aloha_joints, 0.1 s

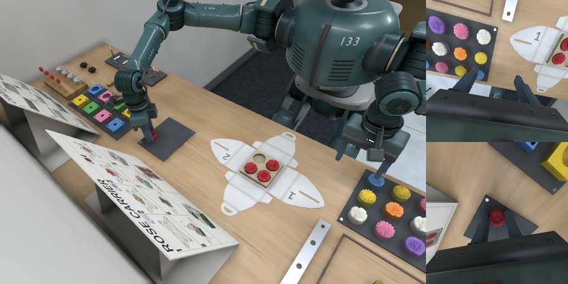R joints 109 52 -118 80 -76 79 -111, 525 -358 28, 1 1 -100, -70 -71 -1, 34. L joints 127 58 -110 128 -69 88 -114, 338 216 118, 1 1 -100, 0 -100 -1, 79. Torso joints 255. Base. Camera 806 226 659, -45 -47 -76, -64 76 -9
[2.210, 1.013, -1.927, 2.238, -1.201, 1.532, -1.986, 0.72, 1.895, 0.914, -2.053, 1.403, -1.328, 1.379, -1.941, 0.30, 0.255, 0.000, 0.000, 0.000]

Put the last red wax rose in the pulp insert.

[2.210, 1.013, -1.927, 2.238, -1.201, 1.532, -1.986, 0.72, 1.917, 0.915, -2.044, 1.419, -1.324, 1.405, -1.925, 0.25, 0.255, 0.000, 0.000, 0.000]
